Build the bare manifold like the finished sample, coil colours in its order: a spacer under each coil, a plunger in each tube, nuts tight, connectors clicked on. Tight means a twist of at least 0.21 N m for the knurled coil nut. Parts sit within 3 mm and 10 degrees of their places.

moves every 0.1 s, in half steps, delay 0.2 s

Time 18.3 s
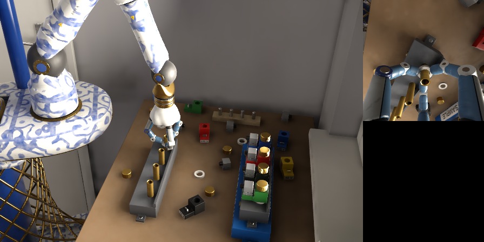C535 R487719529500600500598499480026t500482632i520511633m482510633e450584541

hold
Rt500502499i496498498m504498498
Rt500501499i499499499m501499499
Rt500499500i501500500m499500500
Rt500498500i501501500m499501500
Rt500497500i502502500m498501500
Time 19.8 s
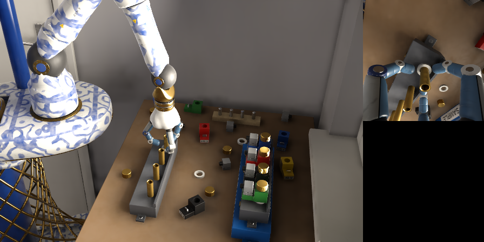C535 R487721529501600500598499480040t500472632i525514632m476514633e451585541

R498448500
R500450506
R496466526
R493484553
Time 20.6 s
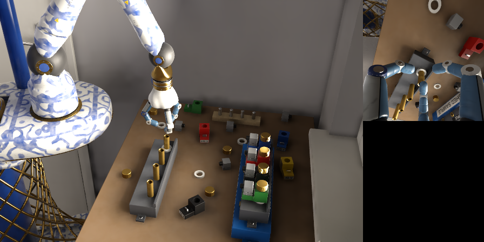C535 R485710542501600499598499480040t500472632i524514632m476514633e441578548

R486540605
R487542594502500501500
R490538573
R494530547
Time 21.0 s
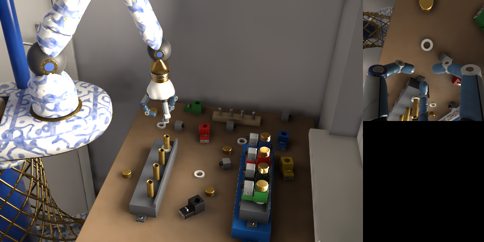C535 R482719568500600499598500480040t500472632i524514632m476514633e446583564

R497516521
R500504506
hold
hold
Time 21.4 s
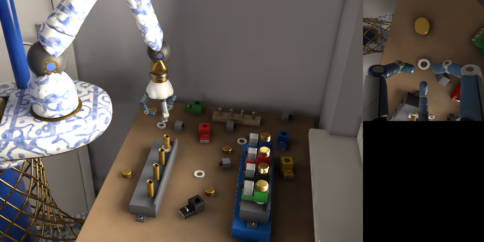C535 R481723574500600500598500480040t500472632i524514632m476514633e448586568

R502522500
R504546499
R504550499
R500538498
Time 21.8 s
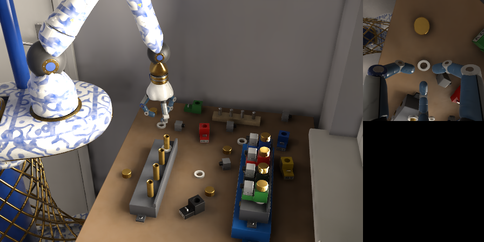C535 R481726574500600500598500480040t500472632i524514632m476514633e449587568

R498520499
R500506500
hold
hold
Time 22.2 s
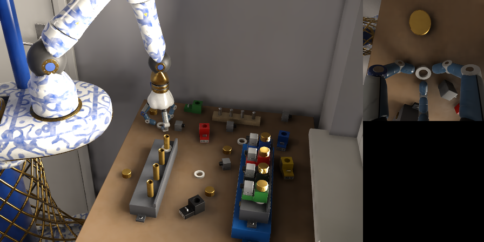C535 R481733574500600500598500480040t500472632i524514632m476514633e456593569

Rt500506500i496498500m504497500
hold
Ri496498500m504497500
Rt500503500i496498500m505498500
Rt500502500i496498500m505498500
Rt500502500i496498500m505498500
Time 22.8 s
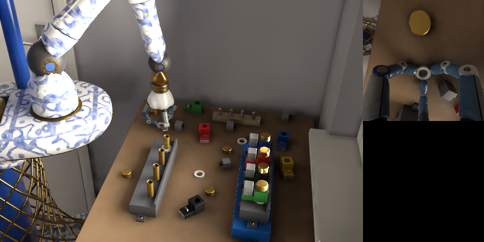C535 R481733574500600500598500480030t500478632i521512632m480511633e456593569

Rt500503500i496498500m504497500
Rt500500499i498499499m502499498
R500502500t500502498i495498497m505497497
Rm505497496
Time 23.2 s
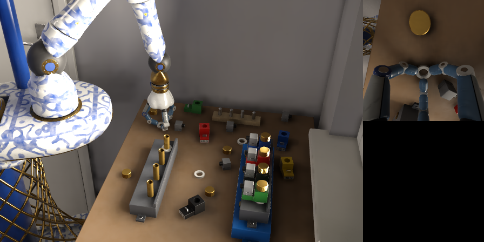C535 R481733574500600500598500480025t500479633i518510633m483510633e456593569

R500492498
R500474492m504498497
R501456473
R502446444
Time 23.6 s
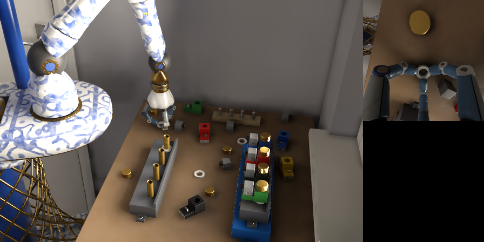C535 R481732574500600500598500480025t500479632i518510633m483509632e455592569

R504440418
R504440402
R504442394
R505446389
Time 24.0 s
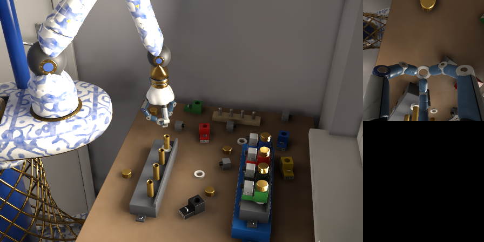C535 R482720561500600500598500480025t500479632i518510633m483510632e449584560

R504454387
R505460383
R505470381
R505484383
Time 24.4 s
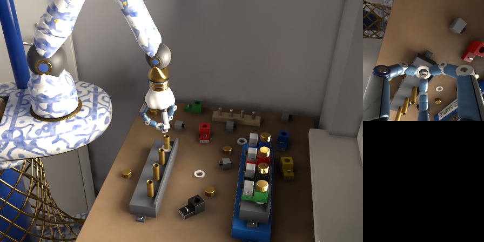C535 R483709537500600501598500480025t500479632i518510633m483510632e440578546

R504498402
R504508429
R502512460
R502508483
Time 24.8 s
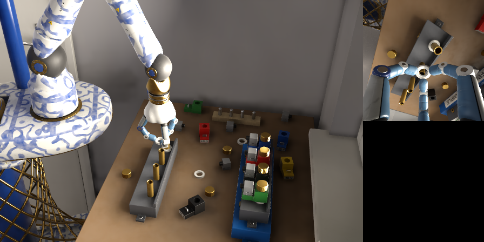C535 R483707515500600501598500480025t500479632i518510633m483510632e439578536

hold
hold
hold
R500502502502500500500i496497497m503498499
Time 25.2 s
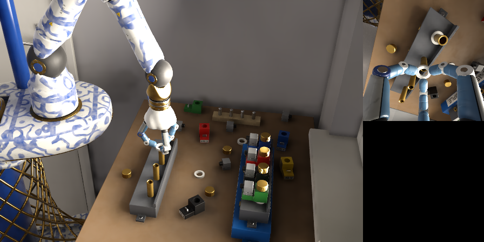C535 R484708511500600500598500480025t500479632i518510633m483510632e441579534

R502506501506500500500
R502510501
R500512500
R500510500
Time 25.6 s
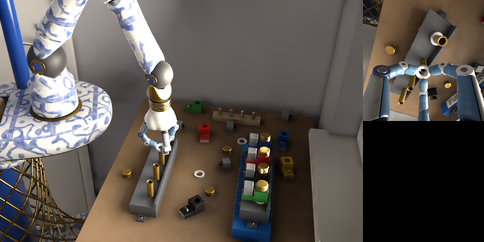C535 R484709511499600503598501480025t500478632i518510632m483509633e442579533

R500508500
R500506500
hold
hold
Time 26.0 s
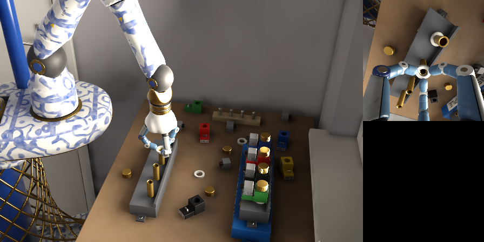C535 R484711511499600503598501480025t500478632i518510632m483509633e444581532

hold
R500520500
R500540500
R502546500
R500536500
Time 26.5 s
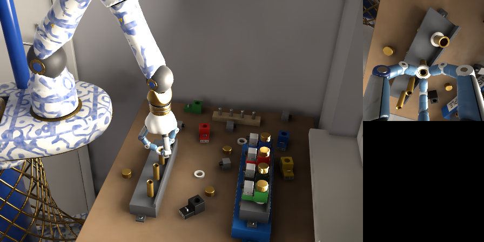C535 R484713511499600503598501480025t500478632i518510632m483509633e445582531

R500520500
R500508500
hold
hold
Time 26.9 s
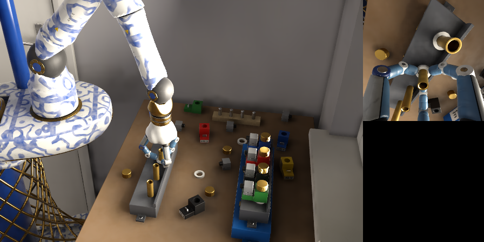C535 R484721511499600503598501480025t500478632i518510632m483509633e450586528

Ri497498498m502498498
Rt500501499i499499499m501499499
Rt500499500i501500500m499500500
Rt500498500i501501500m499501500
Rt500497500i502501500m498501500
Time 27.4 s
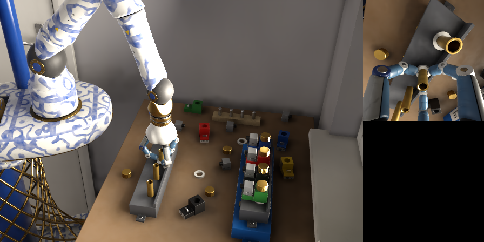C535 R484721511499600503598501480025t500478632i518510632m483509633e450586528

Rt500495500i504503500m494504500
Rt500497500i504503500
hold
hold
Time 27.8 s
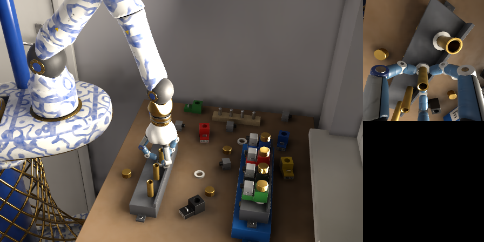C535 R484721511499600503598501480030t500475632i520511632m481510633e450586528

hold
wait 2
R500478500t500499500i501501500m498502500
R500458500
R500448502500498500500m499501500
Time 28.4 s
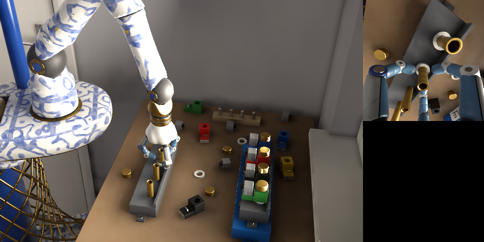C535 R484721511500600503598501480037t500473632i523513632m477513632e450586528

R507452504500494500500t500499500
R531470517500484500500
R558488535500476500500
R583506549498470500500
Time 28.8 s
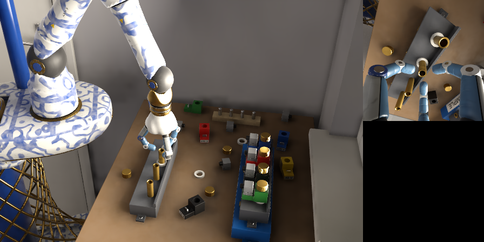C535 R485711512500600503598501482040t500473632i524514632m476514633e444581532

R594514554498466499500
R600518559500466498500
R600518559500468498500
R602522559499470496500
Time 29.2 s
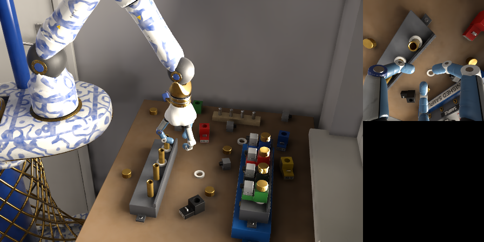C535 R501711521499600502600501503040t500472632i524514632m476514633e451585536

R602524559499470496500
R602524559499472496500
R604526560500472498500
R602526559500474498500
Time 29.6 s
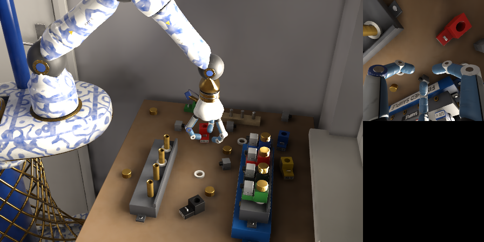C535 R522715533499600501597501526040t500472632i524514632m476514633e464596540

R594526554499478496500
R575520545499484496500
R551514528500490498500
R526508514
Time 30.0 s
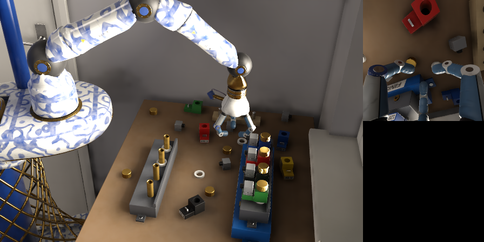C535 R543721546499600500590501544040t500472632i524514632m476514633e475613545

R509504504
hold
hold
R500514500
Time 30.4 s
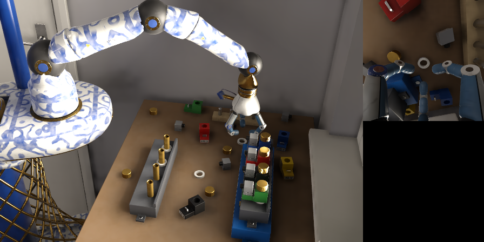C535 R550723550499600500588501548040t500472632i524514632m476514633e479620548

R499528502500500498500
R499538502
R500540500
R502534500
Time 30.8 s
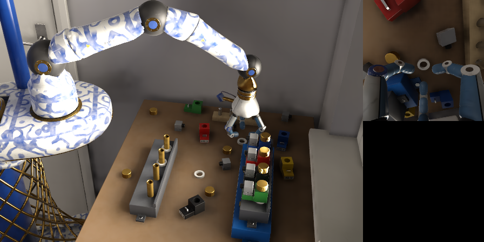C535 R550727550500600500588500548040t500472632i524514632m476514633e480623548

R500522500
hold
R500502500
R500500500
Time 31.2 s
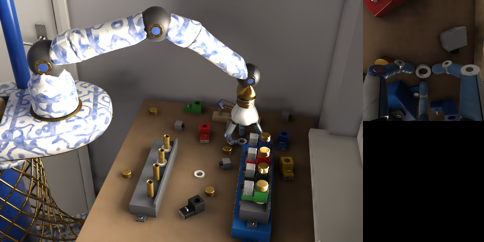C535 R550733550500600499588500548040t500472632i524514632m476514633e481626548

hold
Rt500503500i498499500m502498500
Rt500505500i496498500m504497500
Rt500505500
Rt500504500i496498500m504498500
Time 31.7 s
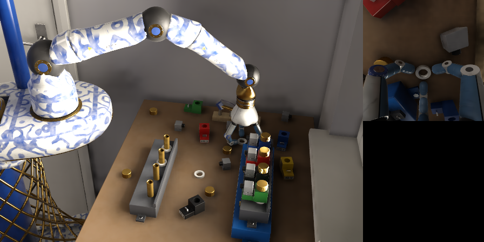C535 R550733550501600499588500548038t500473632i523513632m476514633e481626548

Rt500503500i496497500m504498500
Ri496497500m504498500
Rt500503500i496497500m504498500
Rt500501500i498499500m502499500
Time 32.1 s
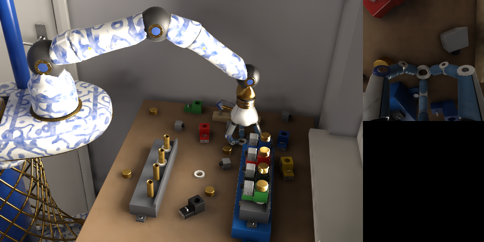C535 R550733550501600499588500548026t500479632i518510632m482511633e481626548

Rt500501499i497499498m503498498
Rt500502497i495498496m505497496
R500498498t500502498
R495482497502504500500m505498497
R487462491502508500500i496498498
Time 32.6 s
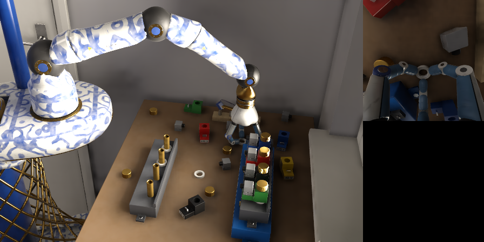C535 R550733550501600499588500548026t500479633i517510633m482510633e481626548

R464450472500516500500
R440450451500524500500
R422454437500528500500
R415460433500528502500
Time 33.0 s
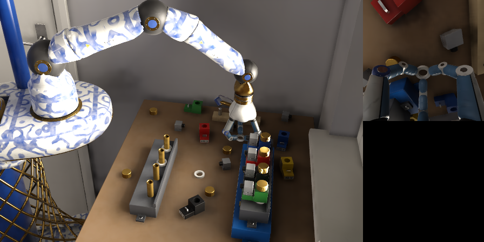C535 R546727548501600500591499542026t500478632i517510632m481510633e478618546

R412466430500528502500
R411470428500528502500
R409472428501526504500
R409474426499526504500
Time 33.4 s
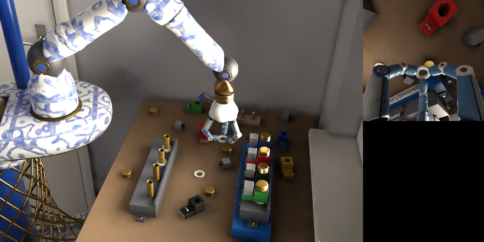C535 R529718534502600500597498523026t500478632i517510632m482510633e467601541

R409478428499524502500
R409480428500524502500
R409480426500524502500
R409482426500522502500
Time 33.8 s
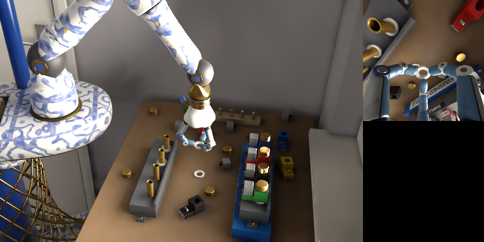C535 R510713518502600500600498504026t500478632i517510632m482510633e456589535

R409486428500520502500
R417488433500518502500
R435492447499514502500
R456498464499510502500
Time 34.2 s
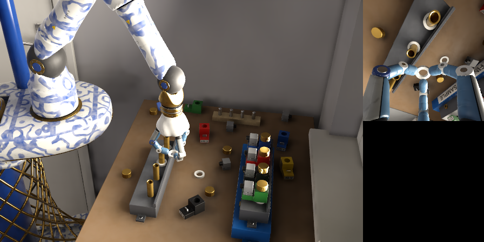C535 R491709503502600500599499487026t500478632i517510632m482510633e445582528

R477500481
hold
hold
hold
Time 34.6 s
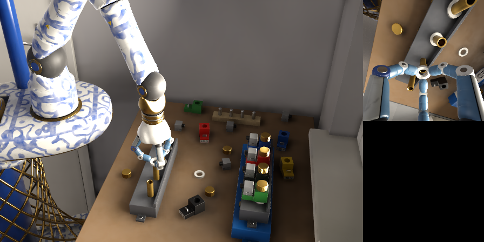C535 R480708495501600500598499480026t500478632i517510632m482510633e440580525

R502504500i496497497
R504508499
R504510499
R502512500
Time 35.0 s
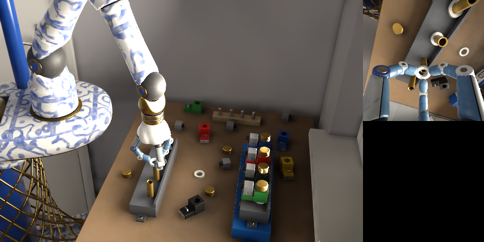C535 R480709495500600500598499480026t500478632i517510632m482510633e441581525

R500510500
R500508500
hold
hold
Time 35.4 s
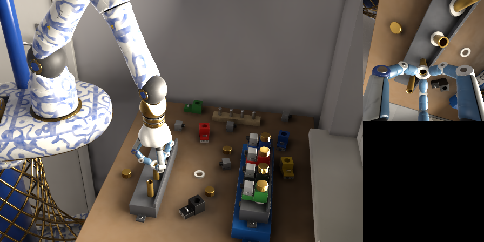C535 R481711494500600500598500480026t500478632i517510632m482510633e442582524

hold
R500520500
R500542500
R500546500
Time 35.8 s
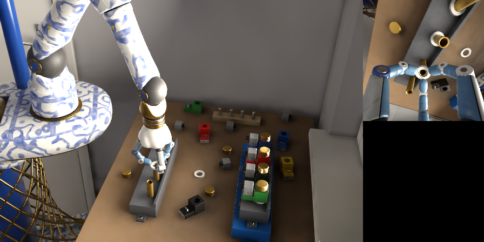C535 R481711494500600500598500480026t500478632i517510632m482510633e443582524

R500536500
R500522502
hold
hold
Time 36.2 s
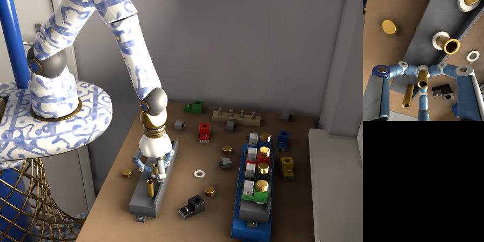C535 R481720494500600500598500480026t500478632i517510632m482510633e448587520

Ri497497498
Rt500502499m504498498
Rt500501500i499499500m501499500
Rt500499500i500501500m499500500
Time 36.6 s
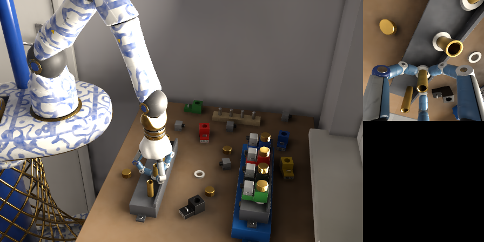C535 R481721495500600500598500480026t500478632i517510632m482510632e448587520

Ri501501500m498501500
Rt500498500i502502500m498502500
Rt500496500i505503500m496503500
hold
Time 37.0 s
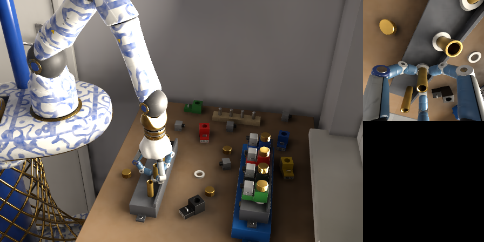C535 R481721495500600500598500480027t500477633i518510632m481510633e448587520

hold
hold
Rm499501500
hold
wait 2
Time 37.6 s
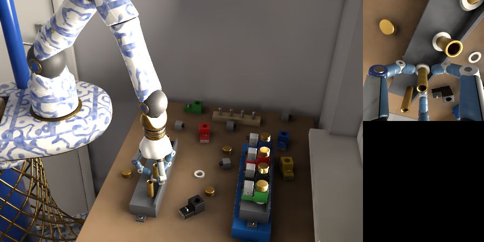C535 R481721495500600500598500480037t500473633i522513632m477513632e448587520

R500480500t500499500i502501500m498501500
R500458500m498502500e479478522
R498448500m499501500e473474525
R505452503e475478523
R528470511e497492519
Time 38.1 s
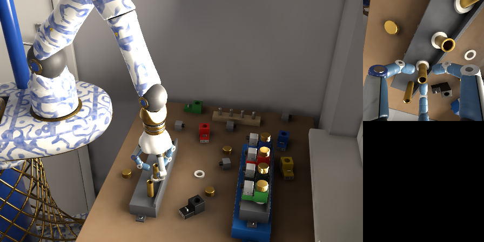C535 R481715495501600500598499480039t500472633i524514632m476514632e446585522

R554494523
R582516537
R598532543
R601542546
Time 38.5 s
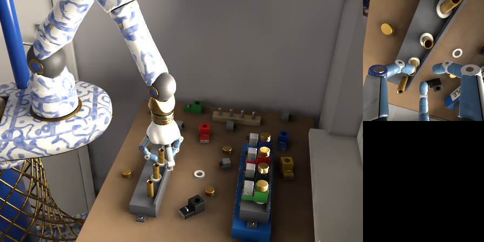C535 R489711498500600500598500480040t500472633i524514632m476514633e445583527

R594546544
R570544532
R542536518
R519520510
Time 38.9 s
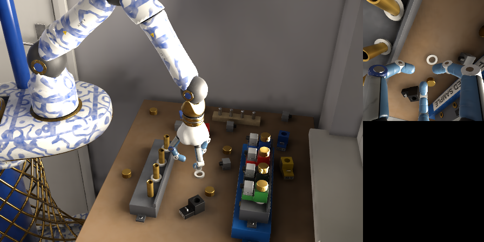C535 R509720507499600500598501480040t500472633i524514632m476514633e459593531

hold
R500500500
hold
R500504500
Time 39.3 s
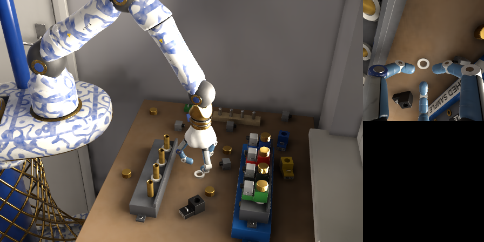C535 R512723509500600500598500480040t500472633i524514632m476514633e464598531

R500524500
R500544500502500500500
R500546500
R500538500500500500500
